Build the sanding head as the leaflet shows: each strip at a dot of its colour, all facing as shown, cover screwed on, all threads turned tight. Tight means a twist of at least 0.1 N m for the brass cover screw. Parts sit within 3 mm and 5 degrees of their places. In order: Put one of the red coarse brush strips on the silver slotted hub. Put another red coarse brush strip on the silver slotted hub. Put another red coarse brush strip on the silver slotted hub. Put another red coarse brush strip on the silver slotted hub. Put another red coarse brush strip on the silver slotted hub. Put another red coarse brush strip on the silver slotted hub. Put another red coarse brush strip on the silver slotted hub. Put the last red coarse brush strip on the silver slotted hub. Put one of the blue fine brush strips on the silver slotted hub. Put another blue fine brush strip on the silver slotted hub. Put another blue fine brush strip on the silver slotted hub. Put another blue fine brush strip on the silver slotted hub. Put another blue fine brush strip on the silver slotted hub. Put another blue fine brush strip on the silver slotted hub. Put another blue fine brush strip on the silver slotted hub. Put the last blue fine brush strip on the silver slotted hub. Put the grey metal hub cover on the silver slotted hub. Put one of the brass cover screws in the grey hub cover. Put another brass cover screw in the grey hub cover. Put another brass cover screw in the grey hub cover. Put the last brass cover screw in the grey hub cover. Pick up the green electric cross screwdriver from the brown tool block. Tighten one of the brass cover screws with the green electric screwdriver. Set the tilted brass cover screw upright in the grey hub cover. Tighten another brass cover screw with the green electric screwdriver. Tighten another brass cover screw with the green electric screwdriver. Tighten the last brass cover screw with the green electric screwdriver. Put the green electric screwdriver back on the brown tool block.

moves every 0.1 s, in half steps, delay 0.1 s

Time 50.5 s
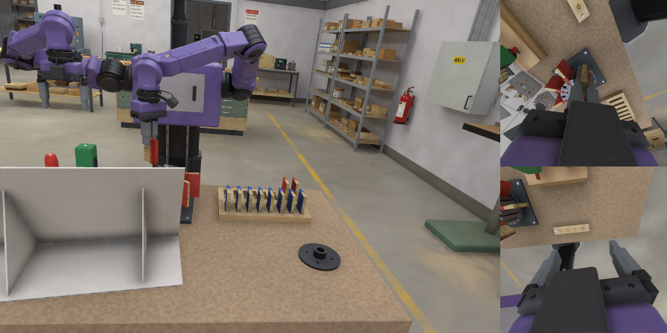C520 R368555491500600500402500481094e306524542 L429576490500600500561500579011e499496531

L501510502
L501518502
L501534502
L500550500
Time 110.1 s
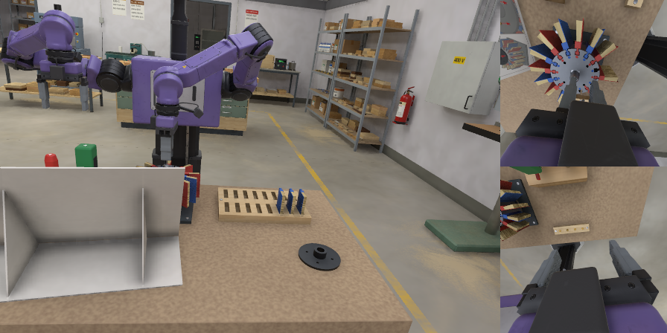C520 R368555491500600500402500481094e306524542 L448583483500600499487501599027e504494533

L685500497502406499500e586470558
L685500497502406499500e578478559
L687500496502406499500e570484558
L687500496501406497500e562490553
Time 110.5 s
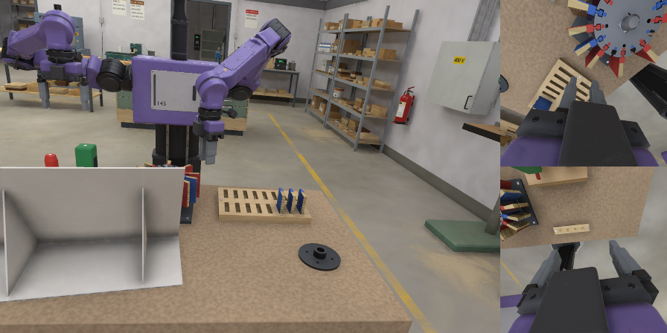C520 R368555491500600500402500481094e306524542 L479583482500600500438500578027e519489543

L688500498501406497500e555494548
L686502499501406497500e550498541
L684504498502406499500e544504533
L668518496502414499500e534514517
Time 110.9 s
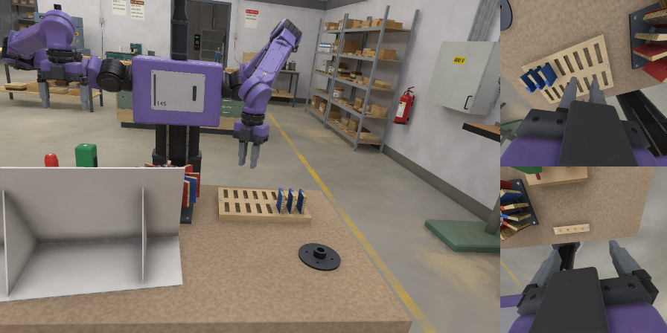C520 R368555491500600500402500481094e306524542 L510583482500600500406500535027e529487552

L646538497502426499500e529524502
L608568497501446497500e523534483
L573594497501464497500
L539602500
